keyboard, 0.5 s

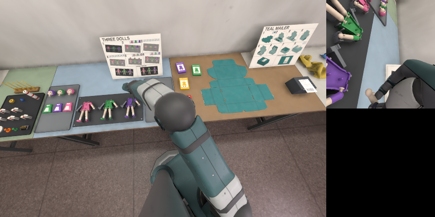R -205 689 440, 18 92 34, -90 2 44, 2, tips 15 35 125, 15 60 126, 6 44 67. Base. Head 53 66. Camera 1601, 0 91 41, 100 0 0

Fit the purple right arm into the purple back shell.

> d1 x2 B -121 1 -0.7
